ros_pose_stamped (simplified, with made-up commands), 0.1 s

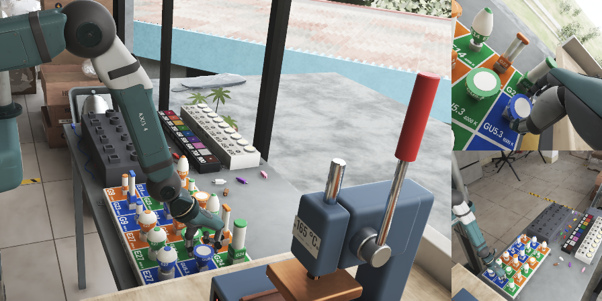R 93 589 87, 0 0 -100, 8 100 0, 31, tips 15 13 124, 15 75 125, 6 45 63. Base. Camera 910 193 787, -80 42 -42, 42 90 10
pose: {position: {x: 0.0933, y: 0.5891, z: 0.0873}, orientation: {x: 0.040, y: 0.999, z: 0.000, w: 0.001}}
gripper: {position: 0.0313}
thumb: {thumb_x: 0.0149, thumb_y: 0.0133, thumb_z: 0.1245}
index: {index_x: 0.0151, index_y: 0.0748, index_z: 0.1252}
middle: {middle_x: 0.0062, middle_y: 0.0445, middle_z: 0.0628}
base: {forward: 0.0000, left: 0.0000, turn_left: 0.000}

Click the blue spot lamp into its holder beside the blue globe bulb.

pose: {position: {x: 0.0924, y: 0.5887, z: 0.0811}, orientation: {x: 0.040, y: 0.999, z: -0.001, w: 0.000}}
gripper: {position: 0.0164}
thumb: {thumb_x: 0.0179, thumb_y: 0.0393, thumb_z: 0.1195}
index: {index_x: 0.0181, index_y: 0.0498, index_z: 0.1192}
middle: {middle_x: 0.0062, middle_y: 0.0445, middle_z: 0.0638}
base: {forward: 0.0002, left: 0.0000, turn_left: 0.000}
